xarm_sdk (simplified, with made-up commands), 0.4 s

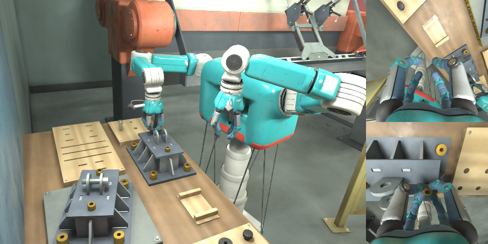R 445 -91 94, -3 0 -100, -81 -58 3, 13, tips 0 -13 122, 14 0 123, 0 14 123, -13 0 123. L 429 277 240, 1 -1 -100, 100 -4 1, 32, tips 0 23 123, 23 0 123, 0 -23 123, -23 0 123. Base. Camera 992 789 616, -56 -71 -43, -80 60 7
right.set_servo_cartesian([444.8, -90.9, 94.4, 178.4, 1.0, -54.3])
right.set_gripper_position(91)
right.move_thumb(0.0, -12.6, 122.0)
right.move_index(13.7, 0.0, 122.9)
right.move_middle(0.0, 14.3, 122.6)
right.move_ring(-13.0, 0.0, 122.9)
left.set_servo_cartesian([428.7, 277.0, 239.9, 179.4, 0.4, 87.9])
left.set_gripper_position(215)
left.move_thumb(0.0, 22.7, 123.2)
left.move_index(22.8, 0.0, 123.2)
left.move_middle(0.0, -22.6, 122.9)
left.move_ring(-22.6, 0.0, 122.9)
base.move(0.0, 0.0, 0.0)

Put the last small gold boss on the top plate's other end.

right.set_servo_cartesian([444.9, -91.0, 83.1, 178.4, 0.9, -54.3])
right.set_gripper_position(0)
right.move_thumb(0.0, 7.9, 108.5)
right.move_index(-18.3, 1.0, 97.9)
right.move_middle(0.0, -17.1, 98.4)
right.move_ring(19.1, 1.0, 97.9)
left.set_servo_cartesian([428.5, 277.1, 239.9, 179.3, 0.4, 87.9])
left.set_gripper_position(217)
left.move_index(23.0, 0.0, 122.7)
left.move_middle(0.0, -22.6, 122.6)
left.move_ring(-22.6, 0.0, 122.6)
